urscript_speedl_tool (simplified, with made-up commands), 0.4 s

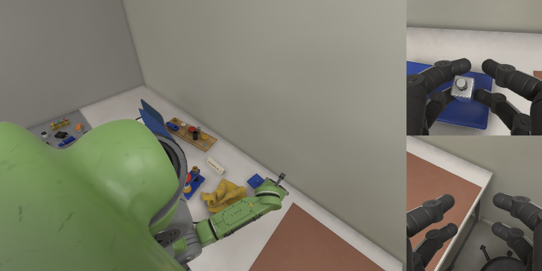R 624 517 -117, 20 71 67, 96 0 -28, 40, tips 18 -28 146, 18 28 147, -18 28 147, -18 -28 147. L 337 716 360, 48 71 51, 72 1 -70, 10, tips 18 15 144, 18 -11 145, -18 -23 148, -18 8 144. Base. Head 51 45. Camera 1639, 0 71 70, 100 0 0

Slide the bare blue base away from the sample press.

right: speedl(in_tool([-0.001, 0.001, 0.000, 0.00, 0.00, 0.00]), a=5)
right: rq_move(174)
right: set_thumb([0.000, 0.000, 0.000])
right: set_index([0.000, 0.000, 0.000])
right: set_middle([0.000, 0.000, 0.000])
right: set_ring([0.000, 0.000, 0.000])
left: speedl(in_tool([0.003, 0.059, 0.002, 0.07, 0.01, -0.08]), a=5)
left: rq_move(255)
left: set_thumb([0.000, -0.076, -0.042])
left: set_index([0.000, 0.102, -0.069])
left: set_middle([0.000, 0.099, -0.080])
left: set_ring([0.000, -0.099, -0.070])
set_base([0.000, 0.000, -0.002])
set_head([0.00, 0.00])
